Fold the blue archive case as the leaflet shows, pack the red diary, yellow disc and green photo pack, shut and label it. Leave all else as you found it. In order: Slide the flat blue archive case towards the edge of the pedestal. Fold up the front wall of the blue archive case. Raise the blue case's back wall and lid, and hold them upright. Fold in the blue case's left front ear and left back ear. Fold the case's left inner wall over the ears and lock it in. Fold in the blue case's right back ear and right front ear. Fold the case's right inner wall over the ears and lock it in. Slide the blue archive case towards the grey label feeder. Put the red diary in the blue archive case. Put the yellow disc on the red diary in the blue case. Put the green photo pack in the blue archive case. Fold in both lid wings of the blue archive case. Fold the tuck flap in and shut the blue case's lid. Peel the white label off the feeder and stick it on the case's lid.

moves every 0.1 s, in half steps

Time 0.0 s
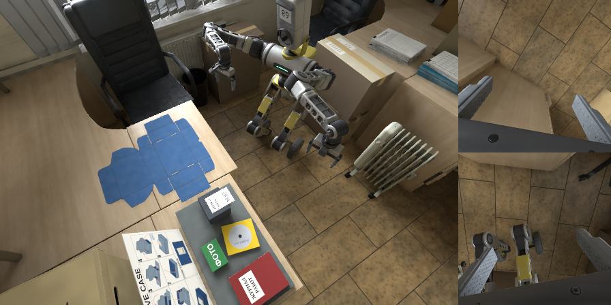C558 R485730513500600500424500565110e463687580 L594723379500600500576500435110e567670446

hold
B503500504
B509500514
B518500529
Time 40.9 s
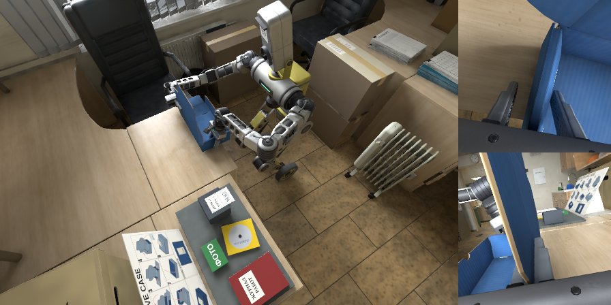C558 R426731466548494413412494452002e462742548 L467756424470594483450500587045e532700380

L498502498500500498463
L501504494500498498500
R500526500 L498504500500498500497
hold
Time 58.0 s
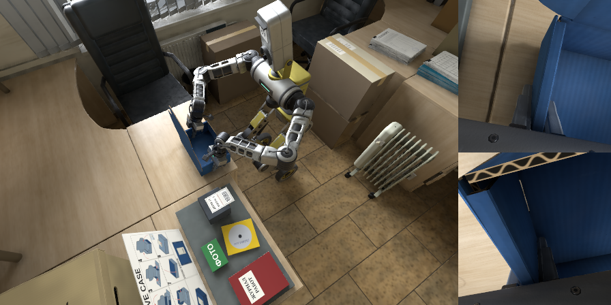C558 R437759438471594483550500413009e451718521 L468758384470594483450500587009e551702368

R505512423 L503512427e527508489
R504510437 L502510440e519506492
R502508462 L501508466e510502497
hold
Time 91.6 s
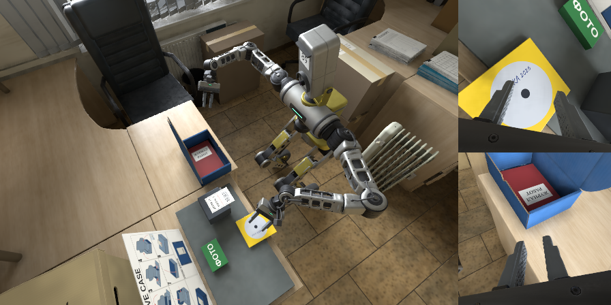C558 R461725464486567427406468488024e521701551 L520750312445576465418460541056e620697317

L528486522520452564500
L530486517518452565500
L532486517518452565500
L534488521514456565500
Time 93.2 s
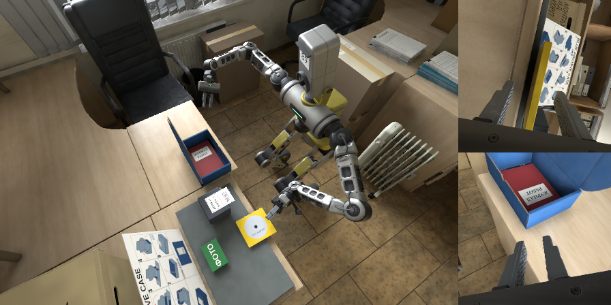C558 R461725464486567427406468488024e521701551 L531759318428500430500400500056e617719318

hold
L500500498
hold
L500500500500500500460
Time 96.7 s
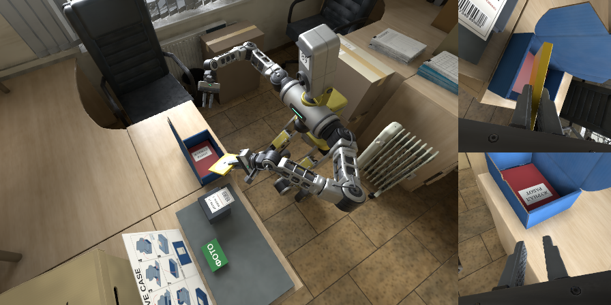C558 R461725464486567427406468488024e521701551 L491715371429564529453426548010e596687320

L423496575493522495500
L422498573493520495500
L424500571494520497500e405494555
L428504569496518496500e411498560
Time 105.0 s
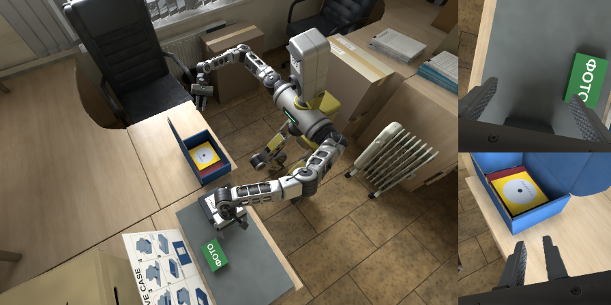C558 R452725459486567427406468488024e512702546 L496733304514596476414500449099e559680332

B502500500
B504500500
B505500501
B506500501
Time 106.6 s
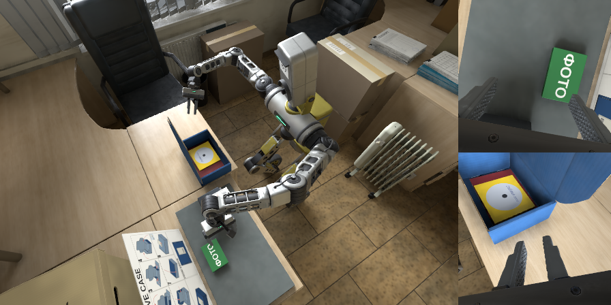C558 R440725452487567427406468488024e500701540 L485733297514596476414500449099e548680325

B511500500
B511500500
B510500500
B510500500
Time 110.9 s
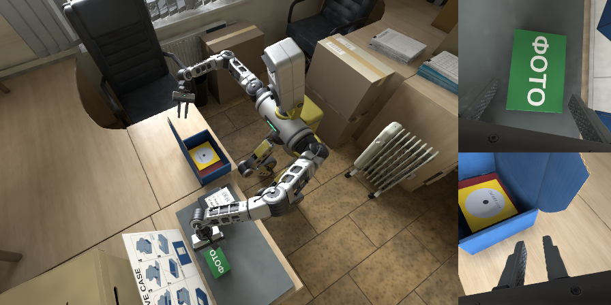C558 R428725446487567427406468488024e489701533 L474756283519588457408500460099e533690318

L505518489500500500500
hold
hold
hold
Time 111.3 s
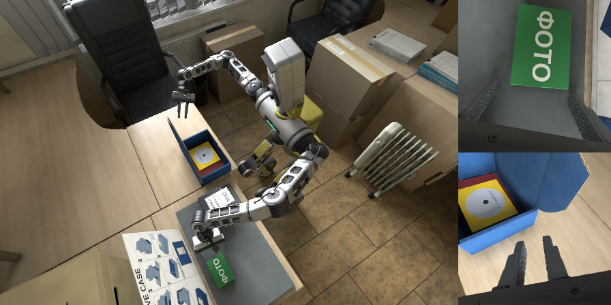C558 R428725446487567427406468488024e489701533 L475758282519588457408500460099e534692317

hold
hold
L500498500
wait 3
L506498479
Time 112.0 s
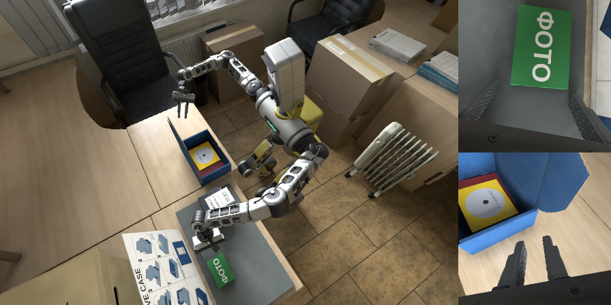C558 R428725446487567427406468488024e489701533 L475757282519588457408500460099e534691317

L514496459
L521498448
L526500451
L524502458
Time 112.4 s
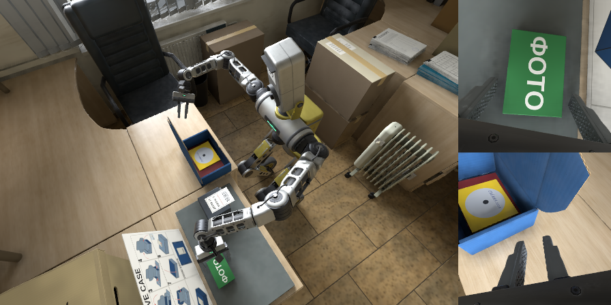C558 R428725446487567427406468488024e489701533 L479757272519588457408500460099e537693314

L521504464
L512504479
hold
hold
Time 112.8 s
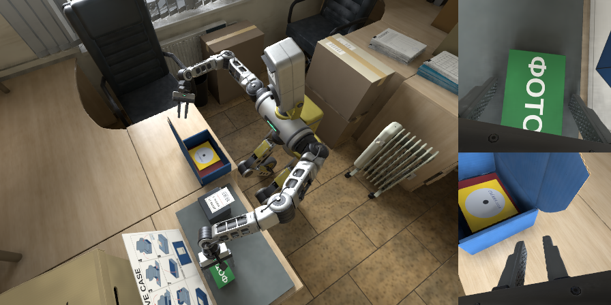C558 R428725446487567427406468488024e489701533 L482758268519588457408500460099e539694313

L500500500500500500473
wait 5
L500500500500500500490
hold
L500498500
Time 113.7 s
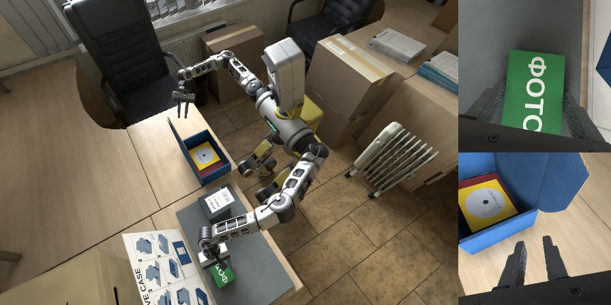C558 R428725446487567427406468488024e489701533 L482758268519588457408500460076e539694313

L500488500
L502472504
L516442519
L531418535
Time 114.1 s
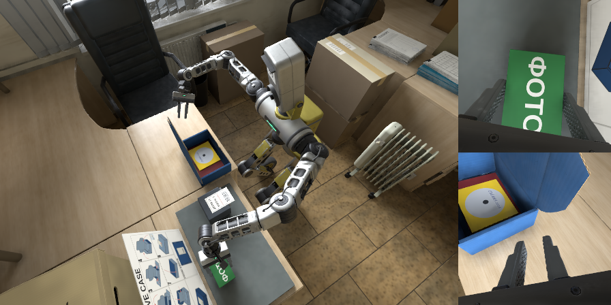C558 R428725446487567427406468488024e489702533 L483751269519588457408500460076e541690312

L541410554e557434485
L541418573500500500500e555438491
L534426587499500506500e556448493
L527432596497500516500e560454494
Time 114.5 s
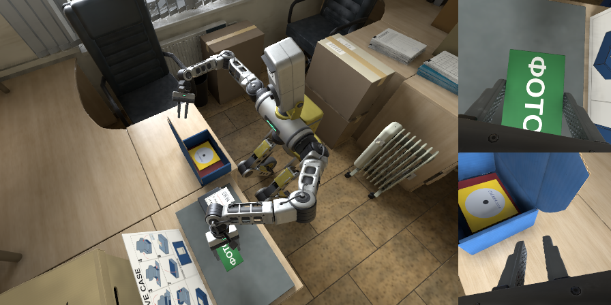C558 R428725446487567427406468488024e489701533 L491734284516588456408497461076e554677309

L520436605497502528500e562460496
L512440611497504536500e558468497
L503446620500506540500e546470502
L494452627502510542500
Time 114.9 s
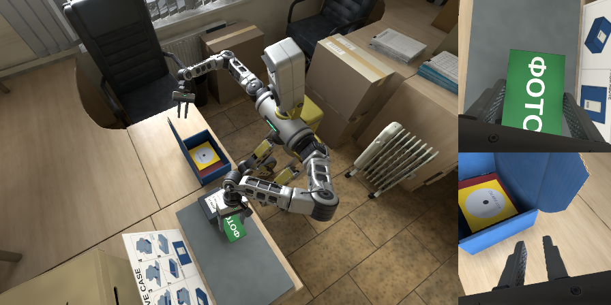C558 R428725446487567427406468488024e489701533 L494721307492588454411473464076e566669308

L486462636503514538500
L479470639505518534500
L469480641509526527500e468472527
L461490642508534519500e455470534
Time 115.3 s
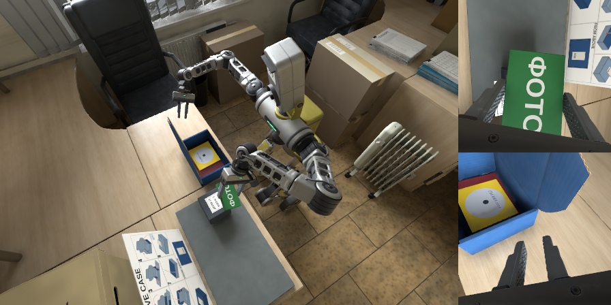C558 R428725446487567427406468488024e489701533 L490714336464584460416452475076e564664312

L457500641505542508500e438474542
L453508639502548500500e422484547
L448516633495554490500e413490554
L445526626488560483500e408498565
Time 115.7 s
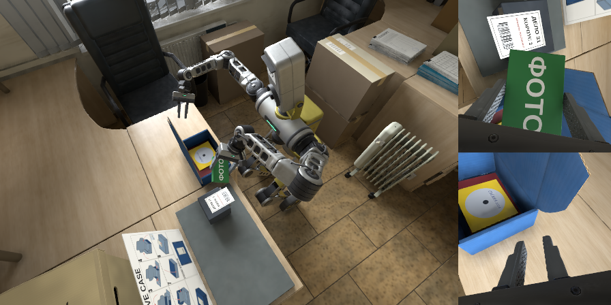C558 R428725446487567427406468488024e489701533 L480715365453584474412452504076e549659322

L443534618482564480500e406508573
L442540608476566478500e409516579
L441546600470570477500e412522586
L442552594466570475500e418530592
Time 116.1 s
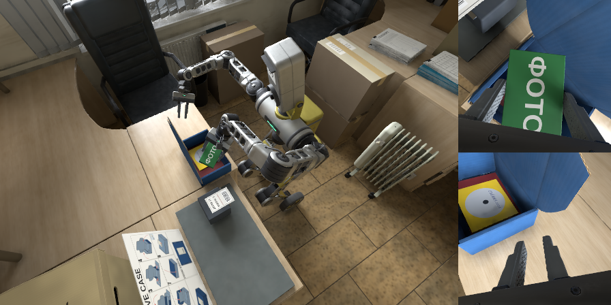C558 R428725446487567427406468488024e489701533 L468723388457588480420472552076e530662339

L446562585462570477500e428538595
L450570571462566481500e440542588
L466574541475544488500e459542556
L481576512e474538522
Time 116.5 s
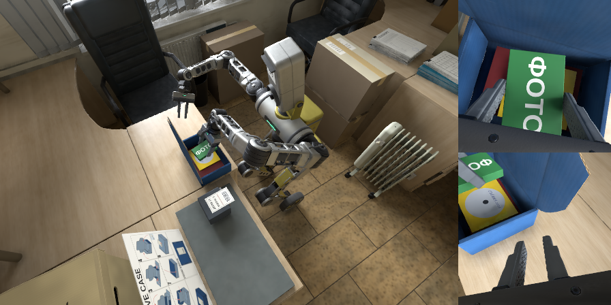C558 R428725446487567427406468488024e489701533 L459735402460588476446498584076e517670356

L490574497
L494564497
L496550500
L498536500
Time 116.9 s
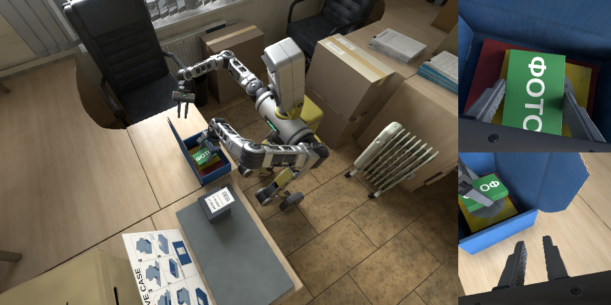C558 R428725446487567427406468488024e489701533 L457751402460588476449500586076e514677357

L500518500
hold
hold
L500502500500500500512
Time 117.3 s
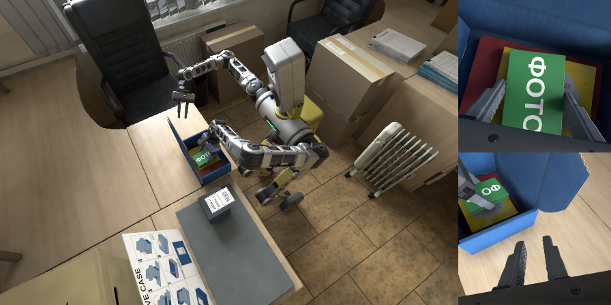C558 R428725446487567427406468488024e489701533 L457753402460588476449500586076e513678357

hold
L500500500
hold
L500482500
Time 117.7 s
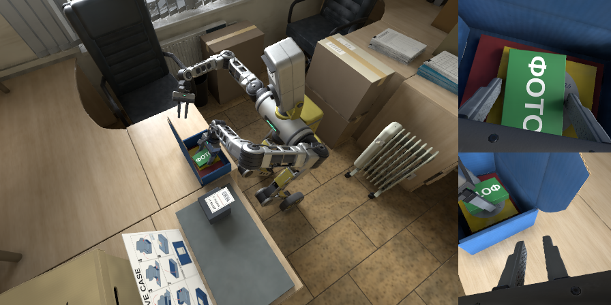C558 R428725446487567427406468488024e489701533 L457753402460588476449500586088e513679357

L502452500
L506422503e520456496
L511400507
L513414509
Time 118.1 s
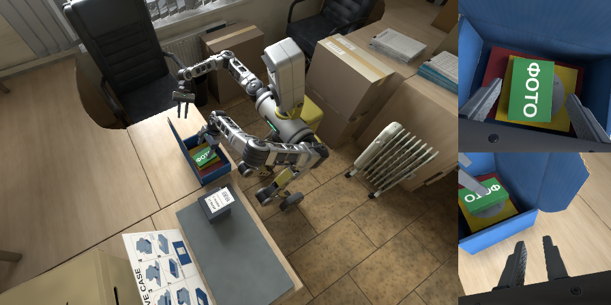C558 R428725446487567427406468488024e489702533 L458736403459588476449500586088e517671356

L506458503
L500492500
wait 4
L500502500
hold
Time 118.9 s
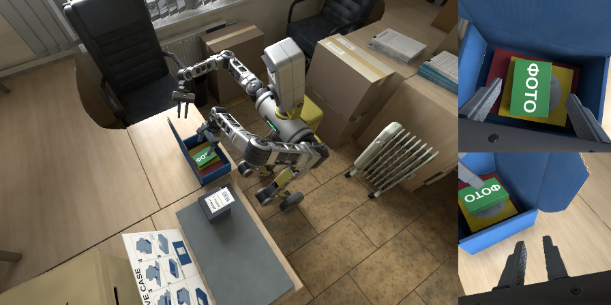C558 R428725446487567427406468488024e489702533 L459733403460588476449500586088e518669356

hold
hold
B496500500
B485500500
B469500500
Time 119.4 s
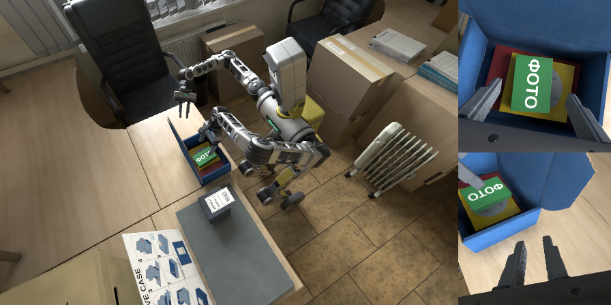C558 R432726447487567427406468488024e491702534 L462734405460588476449500586088e520669357

B455500501
B447500501
B446500501
B450500500
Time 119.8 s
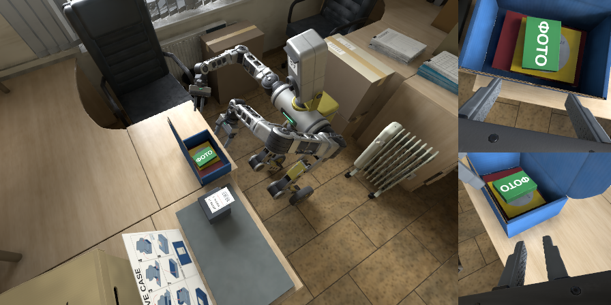C558 R451725458487567427406468488024e509702544 L482733415460588476449500586088e539669367

B461500500
B476500500
hold
hold
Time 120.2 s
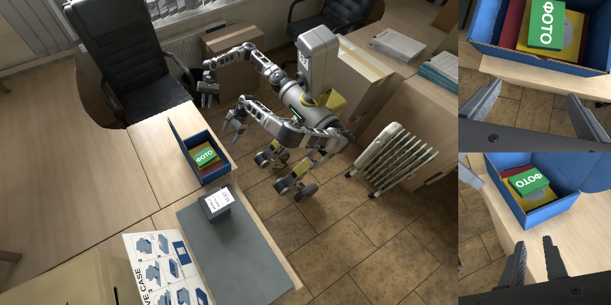C558 R459725463487567427406468488024e519701550 L490733420459588476449500586088e549669373

hold
hold
hold
hold
R500500500500500500540 L496466480517486510500
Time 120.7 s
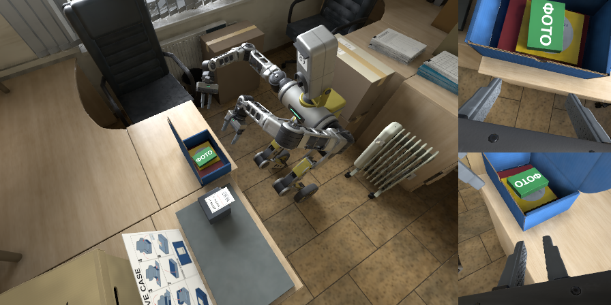C558 R459725462487567427406468488024e519702550 L489733420460588476449500586088e548669373

R500500500500500500540 L490432461532474521500
R502500498500500500529 L485418443541466526500
R500500500 L480422434543460526500
L477426420545454528500e555492421
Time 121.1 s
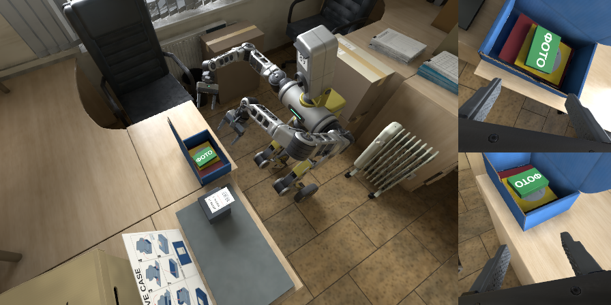C558 R459725462487567427406468488070e519701550 L486718408448585489433468567088e557665357

R494498499 L474428410547452528500e557496426
R461498486498500502500 L469434398547448526500e554504433
R423496473496500502500 L464442391548444522500e547514441
R398494459492500503500 L461458385552442515500e538522450
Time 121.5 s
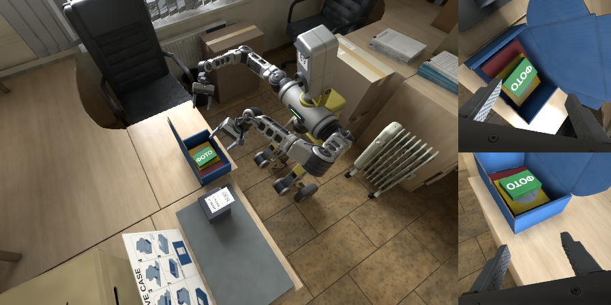C558 R450725460486566426406467488070e512705545 L480703387436576495424438521088e569666342

R387488450488500505500 L461472383553444511500
R382476441 L461490385557448505500
R385468432 L462508389560452500500
R401460429504502500500e424474368 L461526401562460498500
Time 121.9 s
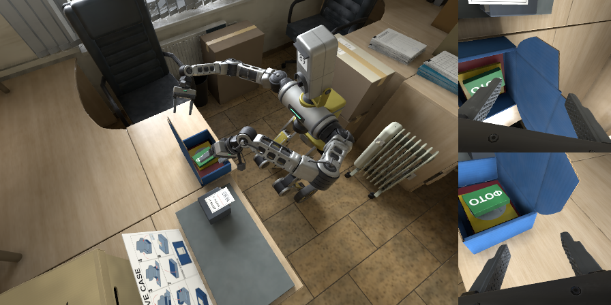C558 R426720447486562423407465489070e493710523 L471701363434575502430439464088e573674334

R422458433508502497500e444452375 L460538417562466500500
R446460437510504497500 L462550439562472502500
R464474441510504497500 L464556461559478505500
R488500455 L473552492536488503500e495544492
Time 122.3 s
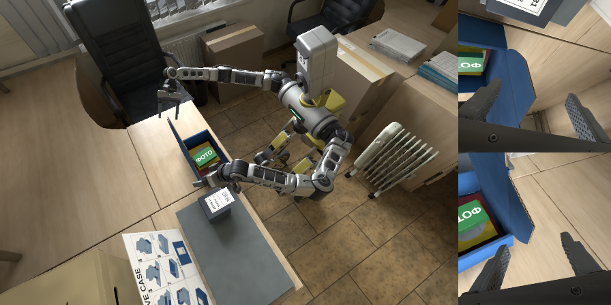C558 R414713433487567427406468488070e484700498 L463711349431569521442464426088e571688329

R507528469 L482544518512496501500e494522501
R516542478 L487540533e490510505
R518540478500500500500 L489540529
R511522485 L494524517
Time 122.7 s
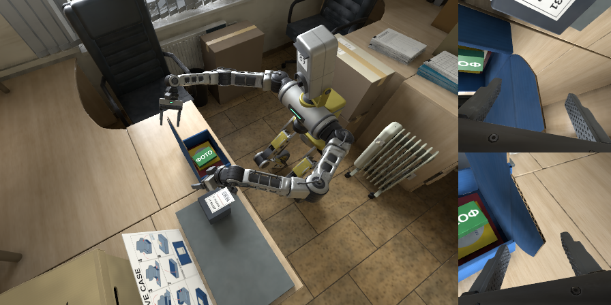C558 R416720427486567427406468488070e484705500 L460720353430568523444468423088e569692330

R504506496
L500500500
hold
hold
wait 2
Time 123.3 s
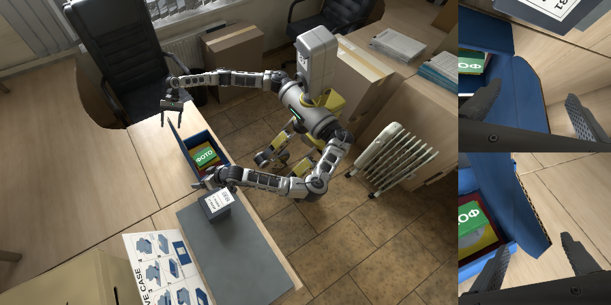C558 R417721427486567427406468488070e484706500 L459721354430568523444468424088e569692330

R498500500
L500498500
hold
hold
hold
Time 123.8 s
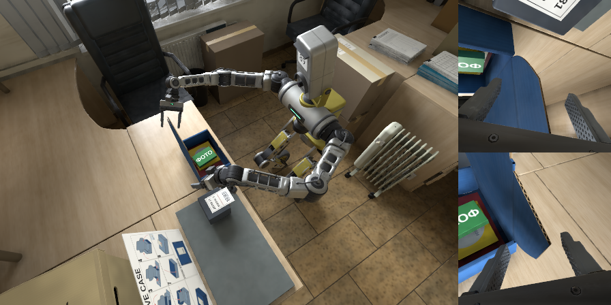C558 R416721427487567427406468488070e484705500 L459721354430568523444468424088e569692330

R500500500500500500460 L500500500500500500460
R500500500500500500460 L500500500500500500460
R500500500500500500460 L500500500500500500460
R500500500500500500470 L500500500500500500460
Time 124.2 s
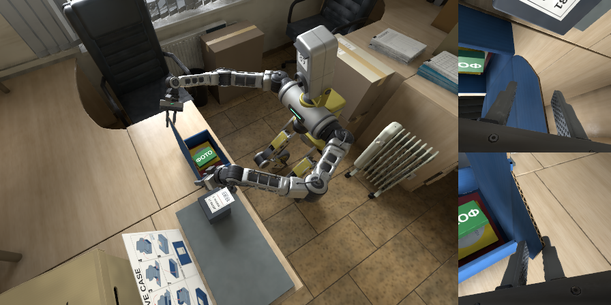C558 R417721427487568427406469488014e484705500 L459721354430568523444468424040e569692330

L498502500500500500460
L498500498
hold
hold
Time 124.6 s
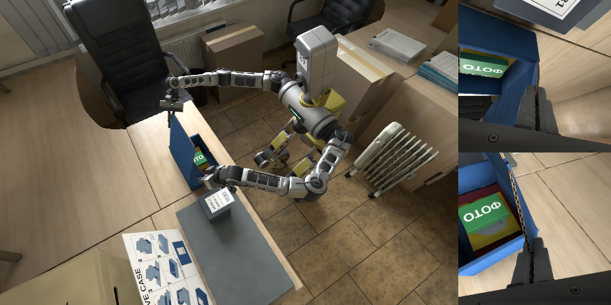C558 R417721426488567427406469487002e484705499 L459721354430568524443469424002e568692331

hold
hold
R513500511503508494500 L517502506506494495500
R540504524508516481500 L542506522514484483500
R553506529510524475500 L553506533518476478500
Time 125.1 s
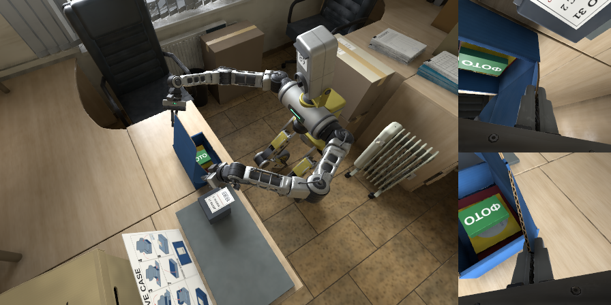C558 R422722429490571430403478492002e485706503 L464721358434571524447478418002e570691329

R544504522508530477500 L541506528516470482500
R529502509505538484500 L522504522513464487500e508468503
R520500500503546486500 L510500519511456491500e497460512
R518498494503552488500 L504498520509450491500e490460519
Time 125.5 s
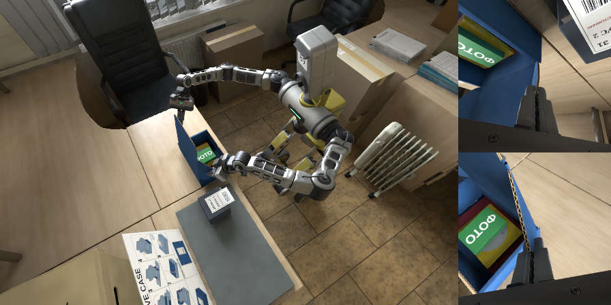C558 R429722430480574436403492521002e488707512 L469722363434574513471491405002e573685329

R517498492501552490500 L500498520509450493500e482462526
R517498490501552492500 L498500522508450495500
R517498488499552492500 L498500522508448495500
R519500486497552494500e500486498 L496500524506448497500
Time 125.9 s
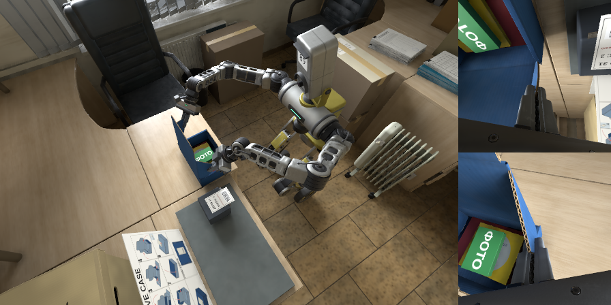C558 R432722428462576447417497556002e489705515 L468721367435576492509497400002e568677336

R521502486496552498500 L496502526504448502500
R521504486494552503500 L499504528503450506500
R521508486492550505500 L499506528501452510500e463480554
R521510490489544509500 L500510526497458514500e469484551
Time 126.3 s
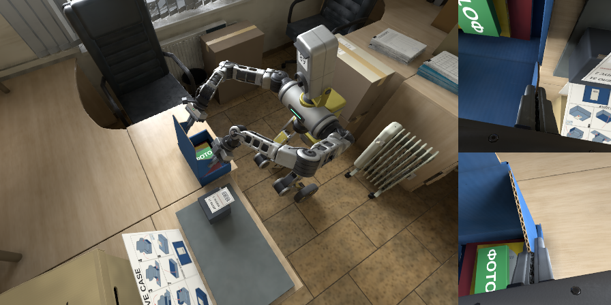C558 R437723425442572461443499582002e488704513 L468722373438572468545499411002e560672346

R520514496485532513500 L506516524494468519500
R520522502482522522500 L512522521490480527500
R521530508477514532500 L518532518483488536500
R521538510475508538500 L522540516478492540500
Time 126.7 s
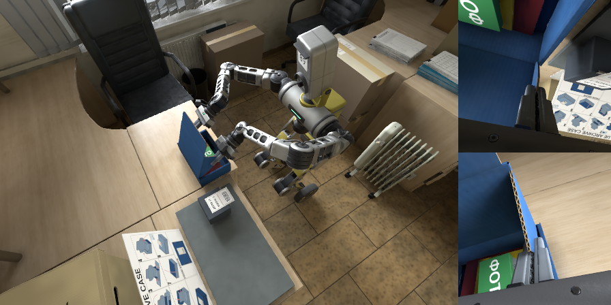C558 R442728426424551460456503590002e490709517 L471727377428551452557502418002e556672353

R519540512476504542500 L521544514478496542500e471524529
R517542512476502542500 L519546510478500542500e465536533
R513544511476502542500 L515548509476500540500e459552536
R509534505483500532500 L511538507483500532500e467548531
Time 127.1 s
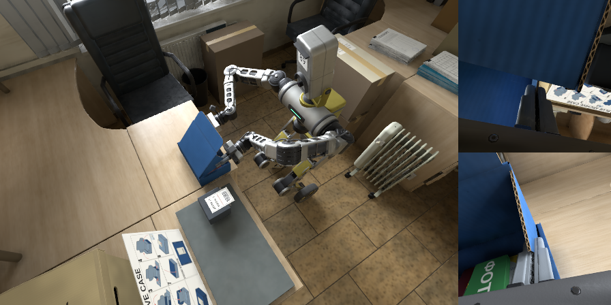C558 R446737428413516454455507589002e496720525 L474736379418515445556505417002e548679360

R504516502493500515500 L506522503493500515500
hold
hold
hold
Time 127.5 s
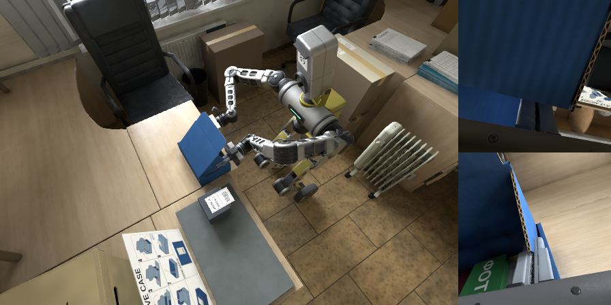C558 R446738428412512454454507589002e497723525 L475737379417511445556506417002e546682362

R500498498502502500540
R500498500502502500540
R500500500500500500540
R498500500500500500516
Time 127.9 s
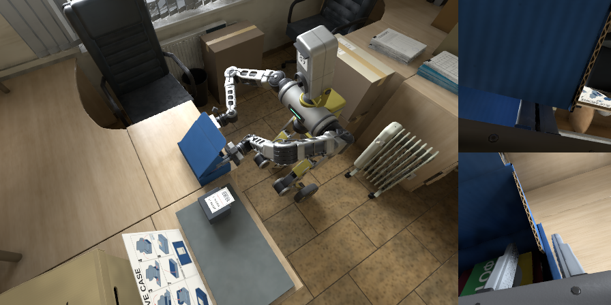C558 R446738428412512454454507589056e497723525 L475737379417511445556506417002e546683363

hold
hold
R519498510
R551492527502500500500e513484527
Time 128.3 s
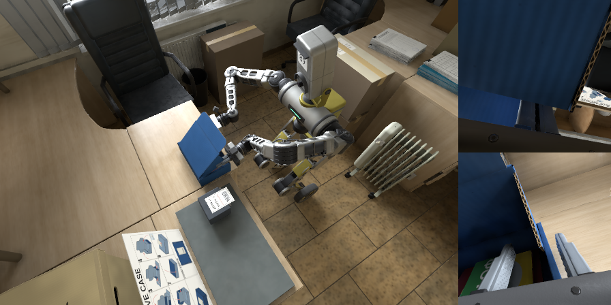C558 R449737429412512454455506589056e497723525 L475737379417511445556506417002e546683363

R558480539512494499500
R540466543526484502500
R522454542540476502500
R512448543548470502500
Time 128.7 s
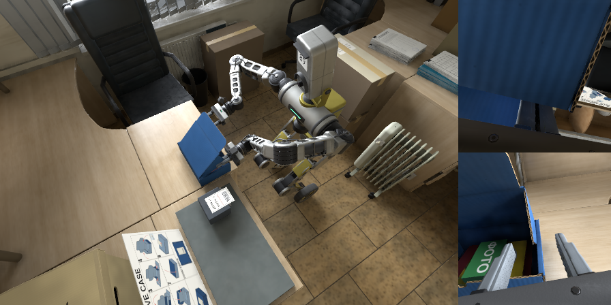C558 R457729438418523447444486581056e504713537 L475737379417511445556506417002e546683363

R508444541550468501500
R505442532550468501500
R504442522550470501500
R501436514552468501500
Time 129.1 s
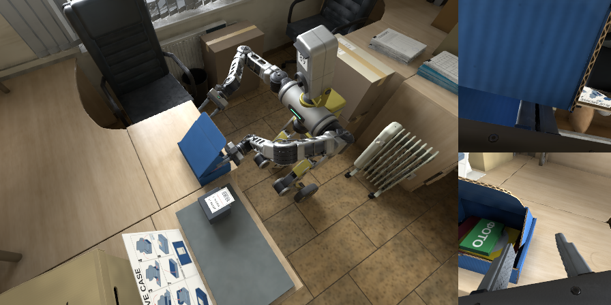C558 R458716445430543442428460557056e513704546 L475737379417511445556506417002e546683363

R501430506558464503500
R501426488560460502500
R501430472562460500500
R503436449562462502500e413448387
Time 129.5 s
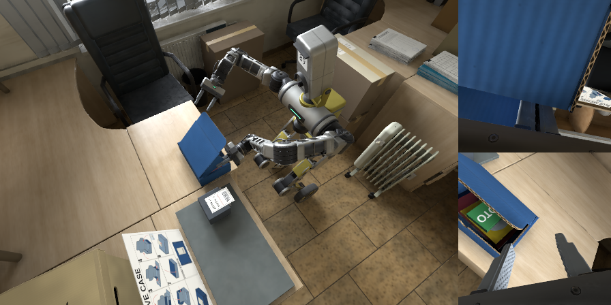C558 R458700442446567449419443512056e502699535 L475737379417511445556506417002e546683363

R504440429560462502500
R504454415556466503500
R504472409549472504500
R503496405538478502500
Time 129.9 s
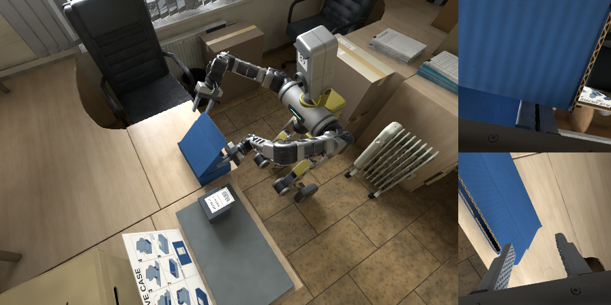C558 R459692423455583466422445470056e488685506 L475737379417511445556506417002e546683363

R503518401530482501500
R505528423520486502500
R508526457512492503500
R517530490504498500500
